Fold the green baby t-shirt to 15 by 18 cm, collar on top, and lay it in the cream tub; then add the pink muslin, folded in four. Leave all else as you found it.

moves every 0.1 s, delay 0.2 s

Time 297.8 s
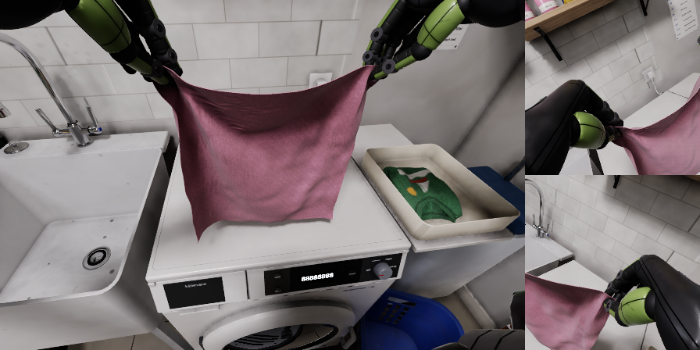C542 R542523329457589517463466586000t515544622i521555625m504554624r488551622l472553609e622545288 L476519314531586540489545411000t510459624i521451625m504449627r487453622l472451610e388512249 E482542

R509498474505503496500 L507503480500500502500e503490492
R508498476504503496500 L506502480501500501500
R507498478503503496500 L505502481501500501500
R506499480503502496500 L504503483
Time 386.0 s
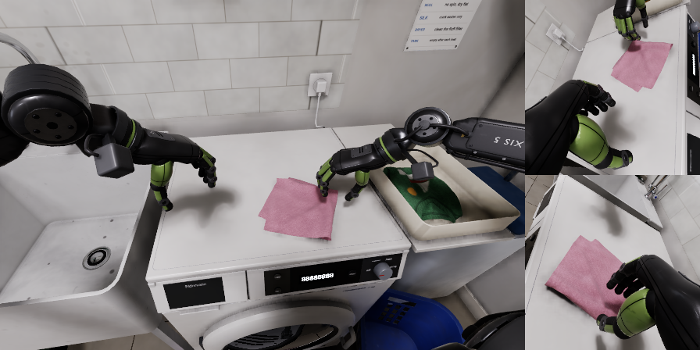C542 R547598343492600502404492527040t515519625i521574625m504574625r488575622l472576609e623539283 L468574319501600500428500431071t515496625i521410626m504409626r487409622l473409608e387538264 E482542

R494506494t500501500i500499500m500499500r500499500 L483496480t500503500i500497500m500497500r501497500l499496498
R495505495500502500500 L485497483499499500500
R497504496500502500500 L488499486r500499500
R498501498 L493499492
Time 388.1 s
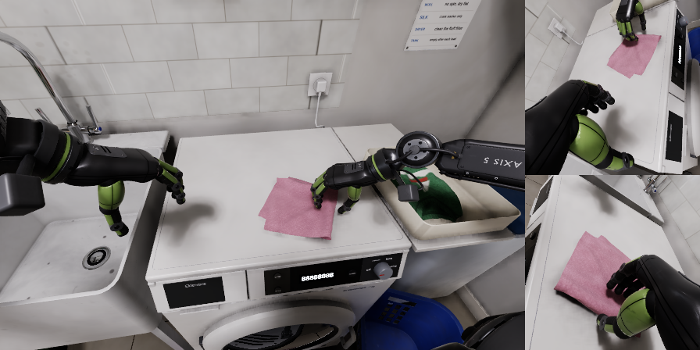C542 R544606340491600502406491532040t515520625i521574625m504574625r487575622l472576609e623541283 L457572308500600500429500429079t515500624i521406626m504406626r487405622l473408608e378539250 E482542

R500506499
R500504499
hold
R500501499
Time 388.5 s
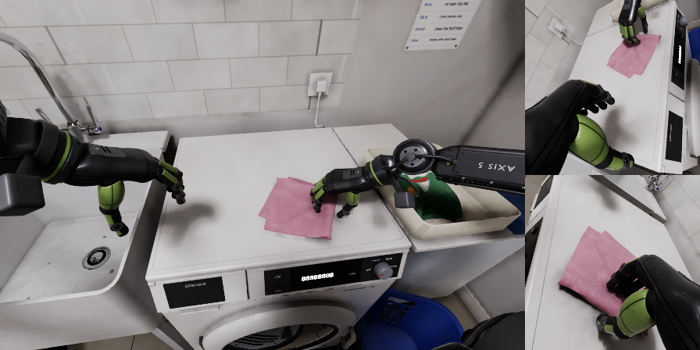C542 R544610340491600502406491532040t515519625i521574625m504574625r488575622l472577609e623541284 L457572308500600500429500429079t515500624i521406626m504406626r487405622l473408608e378539250 E482542

hold
hold
R500502499
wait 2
R500503499
R500504499
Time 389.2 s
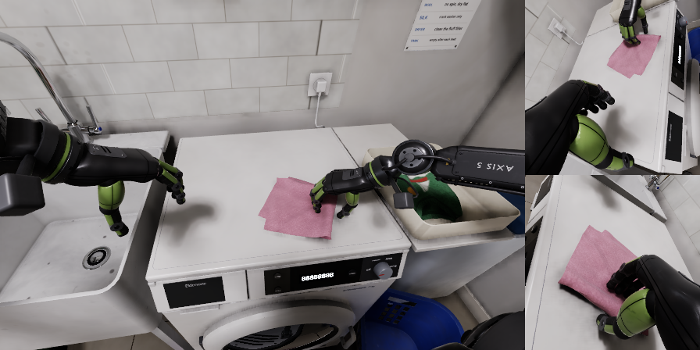C542 R544610341491600502406491532040t515519625i521574625m504574625r487575622l472577609e623541285 L457572308500600500429500429079t515500624i521406626m504406626r487405622l473408608e378539250 E482542

Rt500499500
hold
hold
R499504499t500503500i500498500m500499500r500494500l500493500
Rt500508499i500496499m500498499
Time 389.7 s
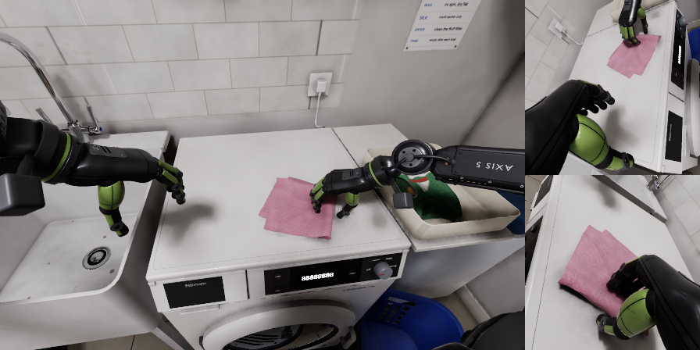C542 R544610341492600502406492532040t515519624i521574625m504574625r488575622l472577609e623541285 L457572308500600500429500429079t515500624i521406626m504406626r487405622l473408608e378539250 E482542

R499504499t501513498i500494499m500497499
R498504499t501511498r500498500
R497503500t501511498i500495499m500497499r500498500l500498500
Rt500508499i500495500m500496500r500498500
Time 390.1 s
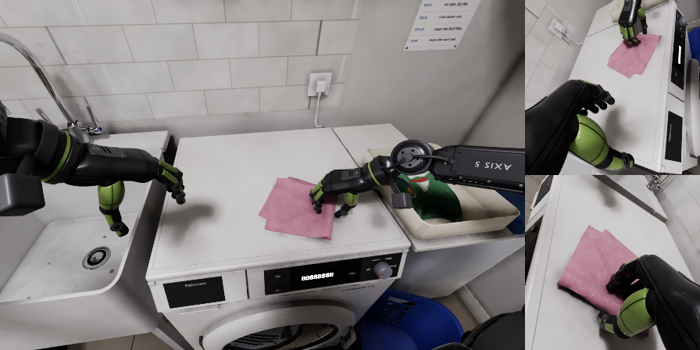C542 R544611341492600502406492532029t515526623i521569625m504572625r488569622l472571609e622540286 L457571308500600500429500429079t515500624i521406626m504406626r487405622l473408608e378539250 E482542

R498501499t500507499i500496500r500498500l501497500
R498501499t500505499i500496499m500496500r500497500l501497500
R498501499t500505499i500496499m500496500r500496500l500496500
R498500499
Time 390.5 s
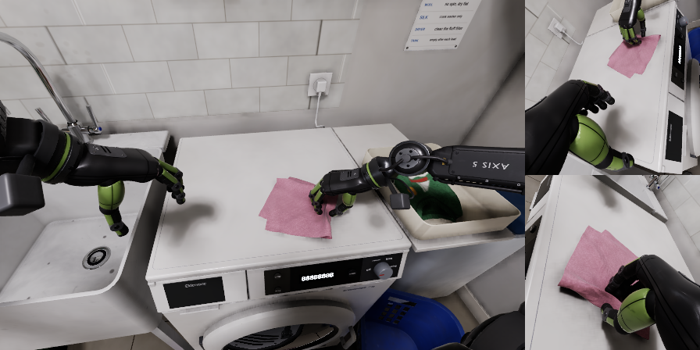C542 R543611341491600502406491532016t516535622i521564624m504568624r488566622l472568609e622539286 L457572308500600500429500429079t515500624i521406626m504406626r487405622l473408608e378539250 E482542

R498500499t500503500i500497500m501497500r500497500l500497500
R498500499t500503500i500497500m501497500
R498500500t500504499i500497500m500497500r500497500l500498500
Rt500505499i500497500m500497500l500498500
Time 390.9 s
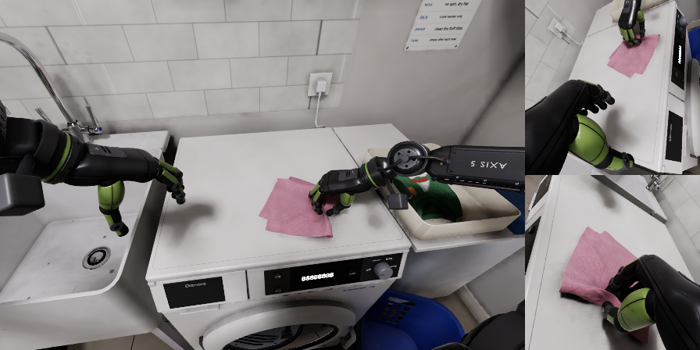C542 R542611341491600502406491532009t516538622i521561624m504564624r488562622l472564609e621539287 L457571308500600500429500429079t515500624i521406626m504406626r487405622l473408608e378539250 E482542

R498501499i500496500m500497500r500497500l500497500
R498501499t500505499i500496499
Rt500506499i500496499m500497500r500498500l500497500
R500501499i500496499r500498500
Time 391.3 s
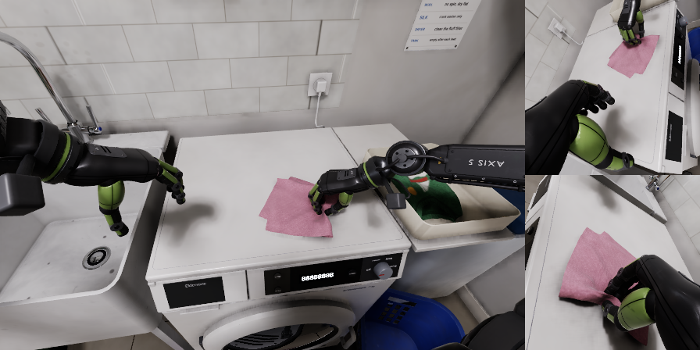C542 R541611341491600502406491532006t516539622i521558624m504561624r488559622l472561609e621538288 L457571308500600500429500429079t515500624i521406626m504406626r487405622l473408608e378539250 E482542

Rt500505498m500497499r500498500l500498500
Rt500506498i499495499r500498500l500498500
Rr500498500
Rm500498500
Rt500506498
Rr500499500l500499500
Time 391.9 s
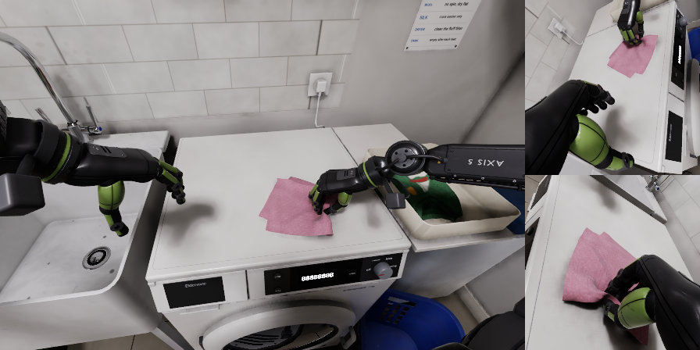C542 R541611341491600502406491532001t516541622i520557625m504558624r488555622l472557609e620538288 L457572308500600500429500429079t515500624i521406626m504406626r487405622l473408608e378539250 E482542

Rt500507498m500498500
Ri500495499
Rr500499500
R500501499t500507497i500494498m500497499l500499500
R501499499t500508497i500493498r500498500
R502496500
R502492500
R503490500l501499500
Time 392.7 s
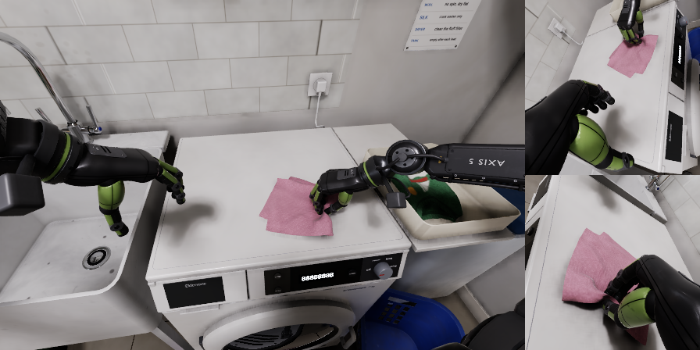C542 R542611341491600502406491532000t516541622i521556625m504557624r488553622l472555609e621538288 L457572308500600500429500429079t515500624i521406626m504406626r487405622l473408608e378539250 E482542

R503489499
R503489500
R504489500
R505489500500499500500
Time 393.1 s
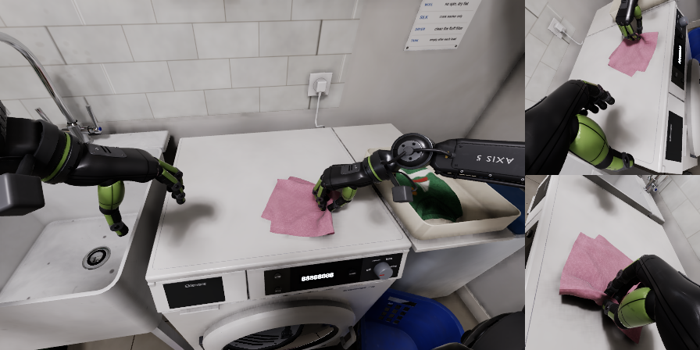C542 R543607342491600502406491532000t516541622i521556625m504557624r488552622l473554609e622539286 L457572308500600500429500429079t515500624i521406626m504406626r487405622l473408608e378539250 E482542

R506488501500498499500e504506495
R507487501500498499500
R508487502500498499500
R508487502500497498500
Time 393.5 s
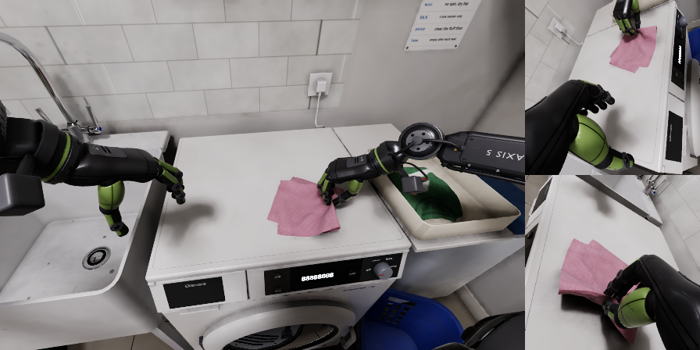C542 R546602342492600502405492530000t516541622i521556625m504557624r488552622l473554609e623541283 L457572308500600500429500429079t515500624i521406626m504406626r487405622l473408608e378539250 E482542

R509486502499497498500
R509486502499496498500
R509487502500496498500
R509487502500496498500
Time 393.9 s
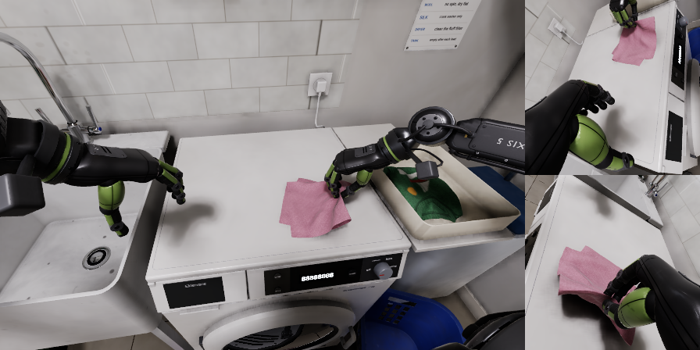C542 R550597344494600501404494526000t516541622i521556625m504557624r488552622l473554609e624541282 L457572308500600500429500429079t515500624i521406626m504406626r487405622l473408608e378539250 E482542

R509487502500496499500
R510488502500497498500
R509489502499497498500
R508489502499496498500
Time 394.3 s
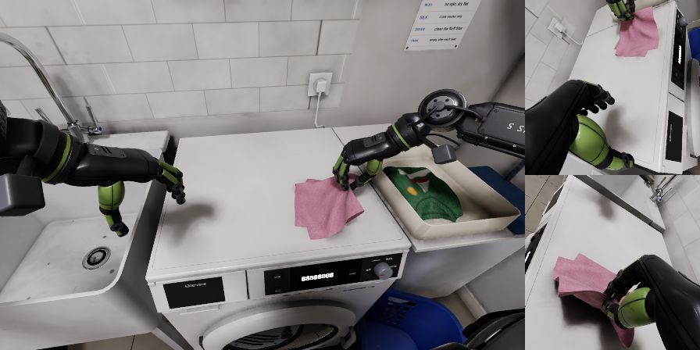C542 R554592345496600500402496520000t516541622i521556625m504557624r488552622l473554609e624540282 L457572308500600500429500429079t515500624i521406626m504406626r487405622l473408608e378539250 E482542

R507490501500497499500
R506492500500497499500
R505493500
R503494500500498499500
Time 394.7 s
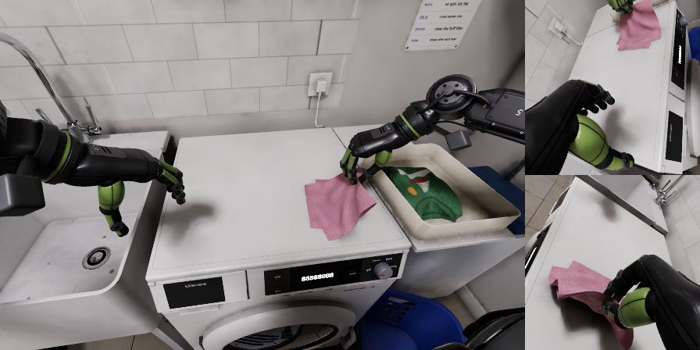C542 R558588346498600500401498515000t516541622i521556625m504557624r488552622l473554609e623538283 L457572308500600500429500429079t515500624i521406626m504406626r487405622l473408608e378539250 E482542

R501496500500499499500
hold
hold
hold
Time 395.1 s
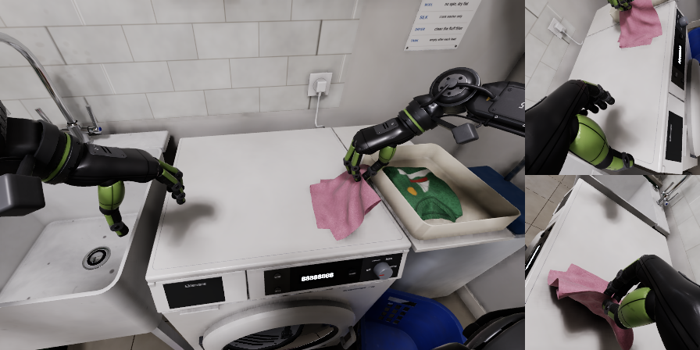C542 R560586347499600499401499513000t516541622i521556625m504557624r488552622l473554609e622536283 L457572308500600500429500429079t515500624i521406626m504406626r487405622l473408608e378539250 E482542

hold
hold
R502496499
R505493500500499500500
R507491501
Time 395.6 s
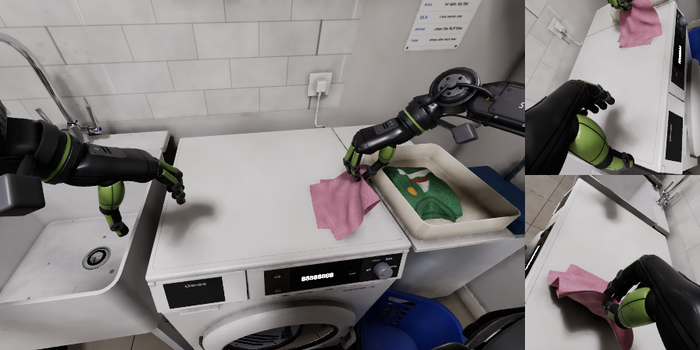C542 R560586347499600499401499513000t516541622i521556625m504557624r488552622l473554609e622536283 L457572308500600500429500429079t515500624i521406626m504406626r487405622l473408608e378539250 E482542

R508490501500498500500
R510490501
R511490501500499499500
R512490501500498499500
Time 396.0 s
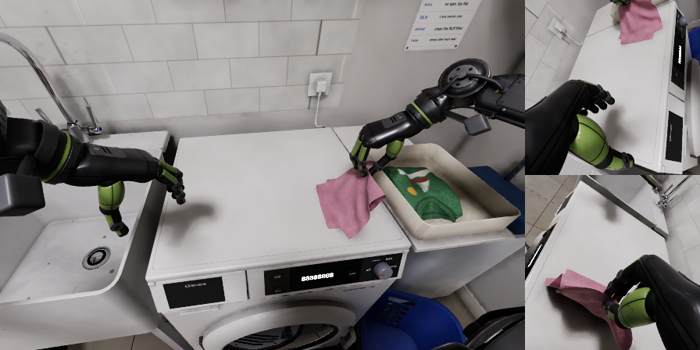C542 R563582347499600499401499511000t516541622i521556625m504557624r488552622l473554609e622536283 L457572308500600500429500429079t515500624i521406626m504406626r487405622l473408608e378539250 E482542

R512491502
R513493502501499500500
R513495502500499500500
R513498502500498500500
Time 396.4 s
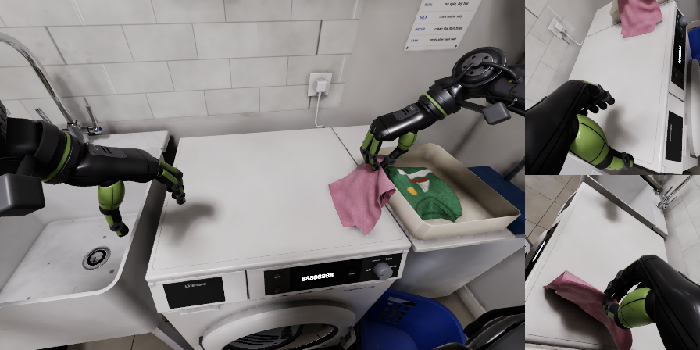C542 R569579349500600499400500509000t516541622i521556625m504557624r488552622l473554609e623536282 L457572308500600500429500429079t515500624i521406626m504406626r487405622l473408608e378539250 E482542

R514499502
R515499502500499500500
R516499503
R516499503500499499500
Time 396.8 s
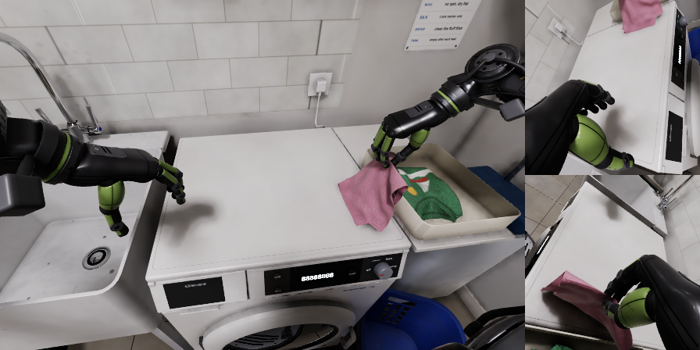C542 R575578350499600499400499507000t516541622i521556625m504557624r488552622l473554609e623537282 L457572308500600500429500429079t515500624i521406626m504406626r487405622l473408608e378539250 E482542

R517499502
R518499503500499500500e500503502
R518499503500498500500
R518500503
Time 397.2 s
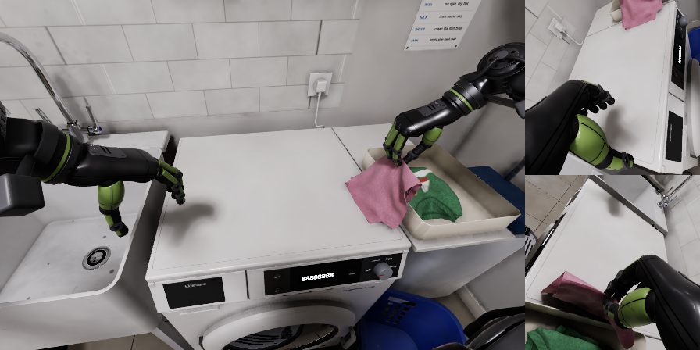C542 R583579352499600499400500506000t516541622i521556625m504557624r488552622l473554609e623537282 L457572308500600500429500429079t515500624i521406626m504406626r487405622l473408608e378539250 E482542

R517500503500499499500
R517500503500499499500
R517500503
R517501503501499499500
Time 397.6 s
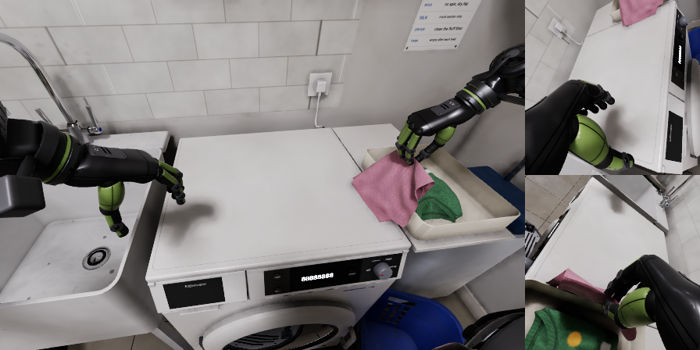C542 R591579354500600499400500504000t516541622i521556625m504557624r488552622l473554609e622537283 L457572308500600500429500429079t515500624i521406626m504406626r487405622l473408608e378539250 E482542

R517502503
R518503502502500498500
R518504502502500498500
R518506502502500498500
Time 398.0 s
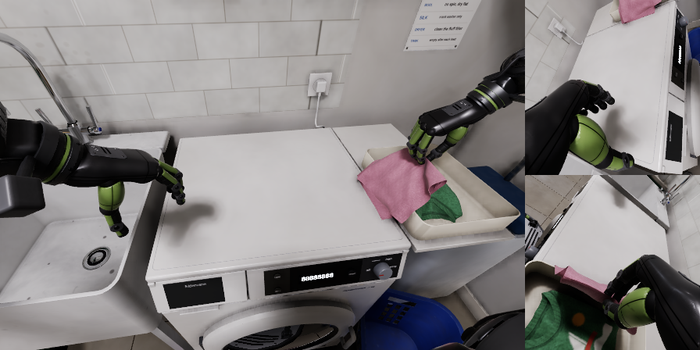C542 R599581356501600500400501503000t516541622i521556625m504557624r488552622l473554609e621535285 L457572308500600500429500429079t515500624i521406626m504406626r487405622l473408608e378539250 E482542

R518507503502500498500
R517507503501500498500
R516506502501500498500
R514506502502500498500
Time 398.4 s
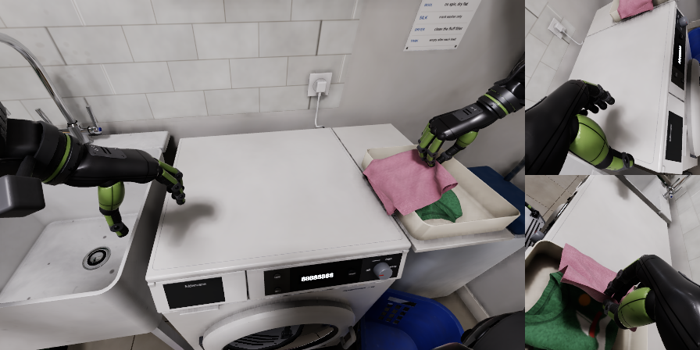C542 R608584358503600503400503503000t516541622i521556625m504557624r488552622l473554609e621536286 L457572308500600500429500429079t515500624i521406626m504406626r487405622l473408608e378539250 E482542

R513506501502500498500
R510504501
R507503500501500499500
hold
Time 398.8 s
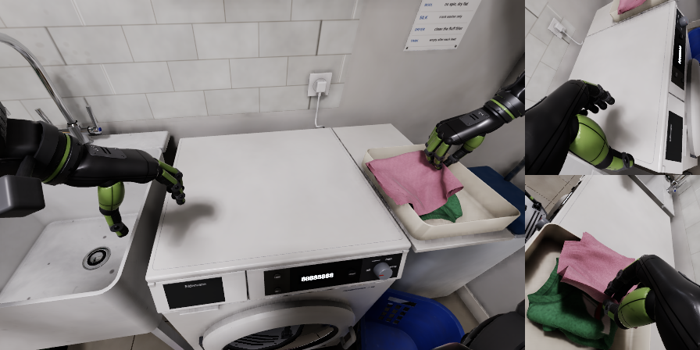C542 R614587359505600505400505503000t516541622i521556625m504557624r488552622l473554609e620536288 L457572308500600500429500429079t515500624i521406626m504406626r487405622l473408608e378539250 E482542

R500499499
hold
hold
hold
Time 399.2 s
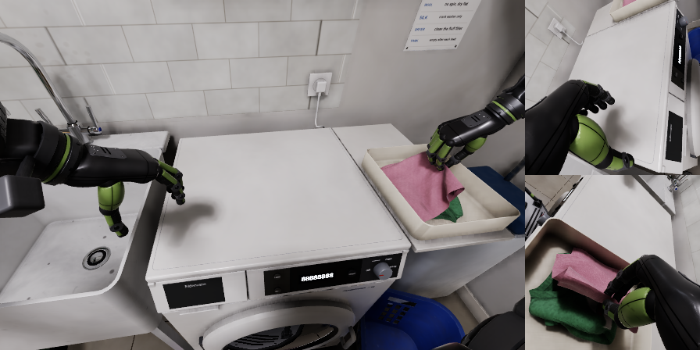C542 R616588359506600505400506503000t516541622i521556625m504557624r488552622l473554609e619536288 L457572308500600500429500429079t515500624i521406626m504406626r487405622l473408608e377539250 E482542

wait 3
R501499499
R503501499
R505502499501500499500
R507503500
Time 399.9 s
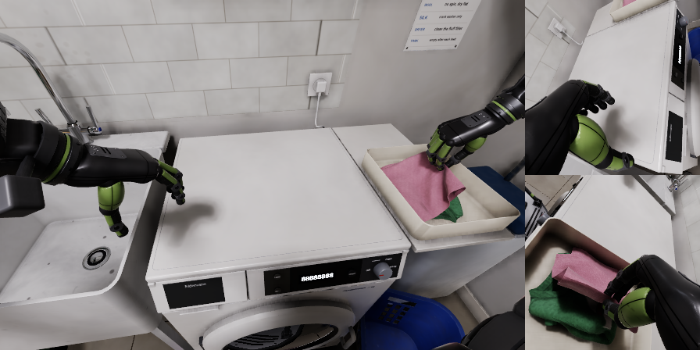C542 R616588359506600505400506503000t516541622i521556625m504557624r488552622l473554609e619536288 L457572308500600500429500429079t515500624i521406626m504406626r487405622l473408608e378539250 E482542

R507504500501500499500
R507504500501500499500
R508504499501500499500
R507504499501500499500
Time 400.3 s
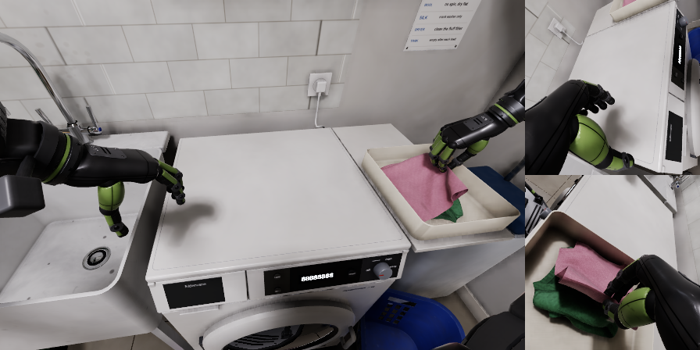C542 R619590360507600506400507503000t516541622i521556625m504557624r488552622l473554609e619537289 L457572308500600500429500429079t515500624i521406626m504406626r487405622l473408608e377539250 E482542

R506504500501500499500
R506504500
R506504500
R506505499
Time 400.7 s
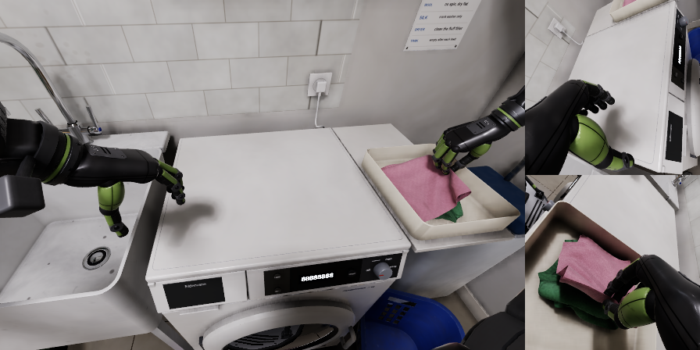C542 R622593360508599507400508503000t516541622i521556625m504557624r488552622l473554609e619537290 L457572308500600500429500429079t515500624i521406626m504406626r487405622l473408608e377539250 E482542

R505506499
R505506500
R505506500
R505506500
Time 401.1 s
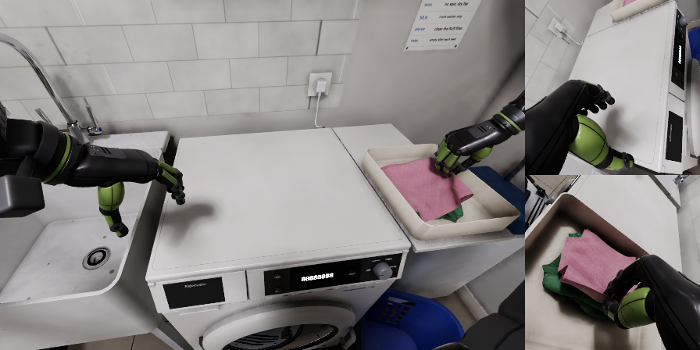C542 R625596361508599507400508503000t516541622i521556625m504557624r488552622l473554609e617538292 L457572308500600500429500429079t515500624i521406626m504406626r487405622l473408608e377539250 E482542

R504506499
R504505499
R503503499
R501502499
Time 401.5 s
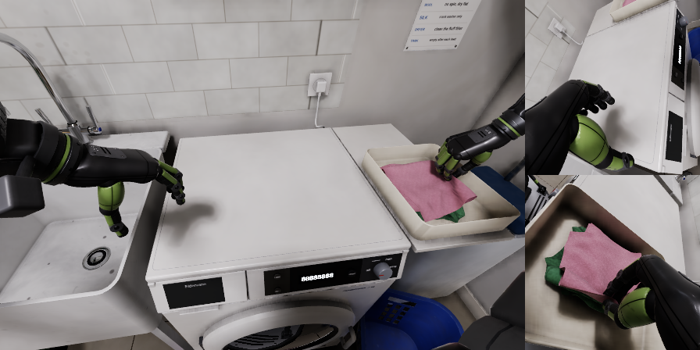C542 R627599361508599507400508503000t516541622i521556625m504557624r488552622l473554609e616540295 L457572308500600500429500429079t515500624i521406626m504406626r487405622l473408608e377539249 E482542

R500500499
hold
hold
hold
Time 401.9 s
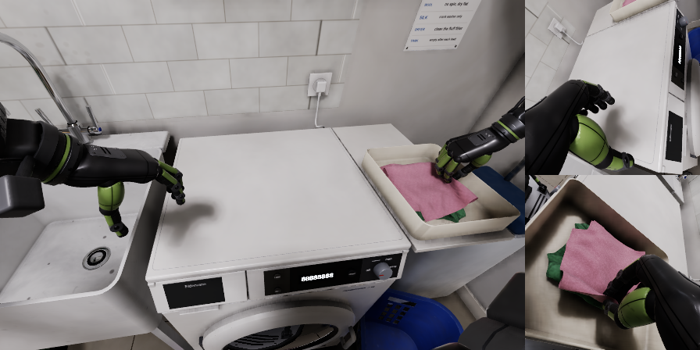C542 R628601361508599508400508503000t516541622i521556625m504557624r488552622l473554609e615541296 L457572308500600500429500429079t515500624i521406626m504406626r487405622l473408608e377539249 E482542

hold
R500499498500500499500
R500499498501500498500
R501498499501500498500t500505499i500496499m500499500r500502500l500502500
R501498498500500498500t499497501i500502500m500502501r500507500l500506500
R501498498500500498500t499492502i500505501m500504501r500508500l499508500
